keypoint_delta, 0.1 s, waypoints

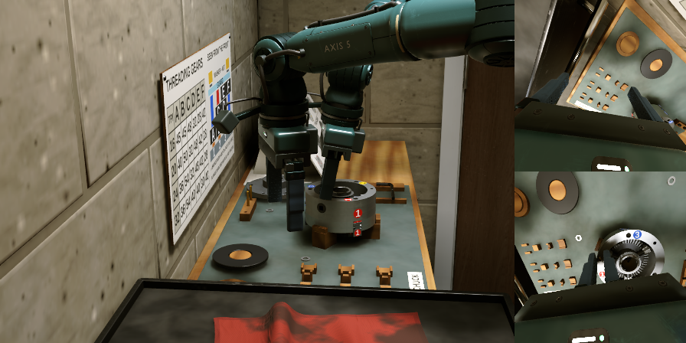R 108 389 1141, -18 98 2, 6 0 100, 14. L 29 338 923, 0 100 0, -20 0 98, 108. Base. Camera 505, -1 30 96, 100 3 0

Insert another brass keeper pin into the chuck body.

R494487506501500497501500506 L501500500 B500500500
